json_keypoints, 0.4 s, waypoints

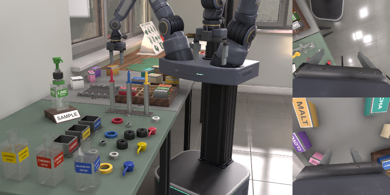R 149 -537 117, 0 0 -100, -19 98 0, 59. L 409 237 259, 0 0 -100, 0 100 0, 110. Base. Camera 1537 862 495, -73 -62 -29, -64 77 0
{"right": {"points": [148.5, -537.9, 236.9, 156.2, -576.1, 116.7, 141.5, -498.8, 117.0]}, "left": {"points": [409.1, 237.0, 379.4, 408.8, 302.0, 259.3, 408.8, 172.0, 259.4]}, "base": [0.0, 0.0, 0.000]}

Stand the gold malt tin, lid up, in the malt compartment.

{"right": {"points": [51.4, -675.9, 218.2, 56.9, -715.2, 98.3, 46.2, -637.2, 98.1]}, "left": {"points": [408.8, 236.8, 379.5, 408.6, 301.7, 259.5, 408.6, 171.7, 259.6]}, "base": [0.1, 0.3, 0.000]}
